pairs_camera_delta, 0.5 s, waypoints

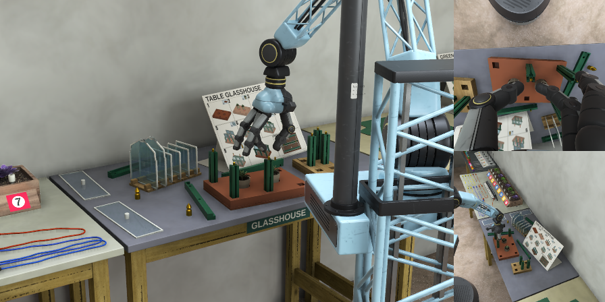R 129 -19 2073, -6 96 29, -89 8 -44, 22, tips 0 -23 174, 30 97 175, 0 22 177, -30 96 175. Base. Camera 792, -1 -95 -31

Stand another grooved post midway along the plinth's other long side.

position x=+63 y=-51 z=+94 rotation rx=-0.8 ry=+0.4 rz=+0.6 grip=+7 thumb thumb_x=+0 thumb_y=-4 thumb_z=+1 index index_x=+0 index_y=+25 index_z=-16 middle middle_x=+0 middle_y=+3 middle_z=+2 ring ring_x=+0 ring_y=+28 ring_z=-17
